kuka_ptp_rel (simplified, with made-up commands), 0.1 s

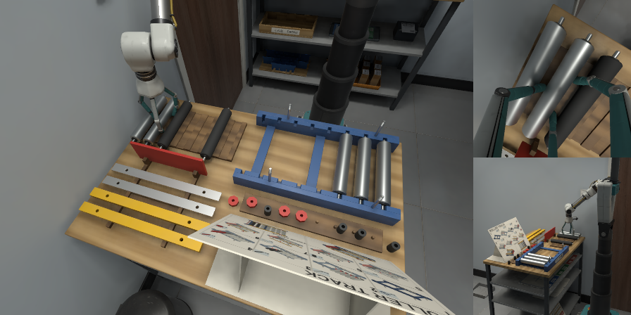R joints 76 64 -119 80 82 -50 -67, 490 -592 31, -1 -12 -99, 0 99 -12, 66, tips 0 -20 201, 43 27 200, -41 25 200. Torso joints 527. Base. Camera 983 -86 683, -52 -24 -82, -32 95 -7

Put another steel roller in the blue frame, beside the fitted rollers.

GRIP(51.2)
